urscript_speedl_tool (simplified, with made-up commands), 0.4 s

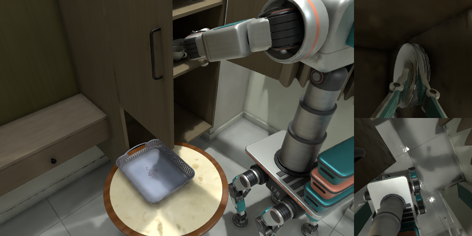R 631 478 1287, 0 100 0, 88 0 48, 144. L 81 687 1566, -23 48 85, 19 87 -44, 15. Camera 1588, 0 63 78, 100 0 0

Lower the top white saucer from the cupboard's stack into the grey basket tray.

right: speedl(in_tool([0.000, 0.000, 0.000, 0.00, 0.00, 0.00]), a=5)
right: rq_move(0)
left: speedl(in_tool([0.008, -0.001, 0.005, 0.02, -0.45, 0.23]), a=5)
left: rq_move(228)
